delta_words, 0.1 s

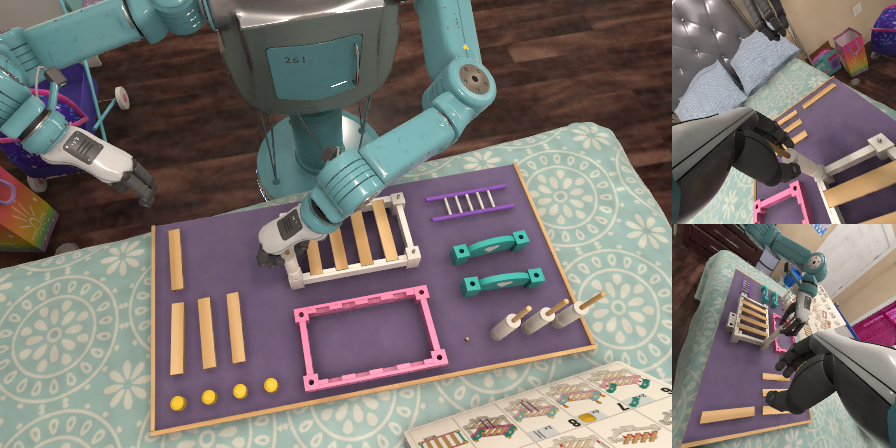R -347 612 371, 0 100 -1, 92 0 -38, 32, tips 15 24 124, 24 70 125, 6 70 125. L -105 707 300, -2 100 2, 94 1 35, 21, tips 15 -29 124, 24 -65 126, 6 -64 125. Base. Camera 876, -3 89 45, 100 3 0

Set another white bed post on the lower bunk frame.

R right 0 close 1t500500500i500500500m500500500 L up 35 tipaway 0 open 14t500507500i500493500m500492500
